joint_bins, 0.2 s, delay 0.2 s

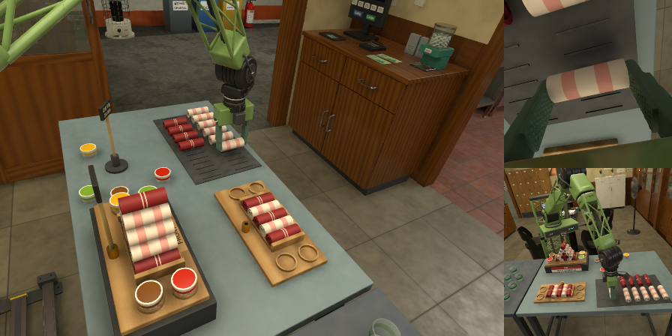R joints -4 58 88 0 34 -59, 967 66 45, 0 0 -100, 89 -45 0, 77. Torso joints 736. Base. Camera 255 -402 595, 70 38 -60, 53 -84 9

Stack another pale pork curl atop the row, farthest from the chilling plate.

136 121 142 129 122 121 184 128 128 128 128
